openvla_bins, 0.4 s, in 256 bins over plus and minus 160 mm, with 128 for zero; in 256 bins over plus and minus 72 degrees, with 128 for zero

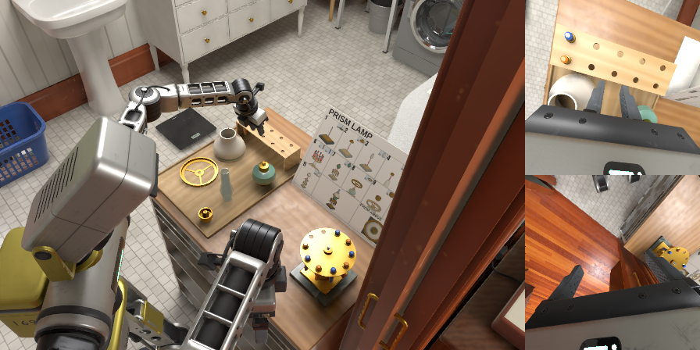R -5 238 792, 0 66 75, -5 -75 66, 110. L -18 -158 1496, 22 46 86, 72 51 -46, 28. Base. Camera 1151, 0 -66 -75

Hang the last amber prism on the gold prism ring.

128 128 128 128 128 128 255 98 88 173 128 125 126 64 128 128 128
